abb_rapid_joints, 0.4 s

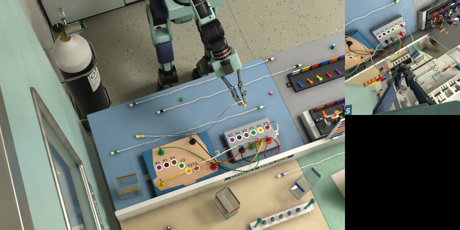R joints 52 21 55 104 -6 20 8, 663 0 1193, 69 19 -70, 2 96 29, 10. Torso joints 400. Base. Camera 1317 -436 2838, -38 10 -92, 31 95 -2
MoveAbsJ [52.0,20.5,55.2,103.8,-6.0,20.3,7.5], vmax, fine, tool0;
g_MoveTo 9.6;
Set_torso [400.2];
Set_base [0.0,0.0,0.0];

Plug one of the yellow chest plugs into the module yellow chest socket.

MoveAbsJ [16.5,24.3,24.6,101.6,-26.1,15.2,27.7], vmax, fine, tool0;
g_MoveTo 0.0;
Set_base [-0.2,0.2,0.0];
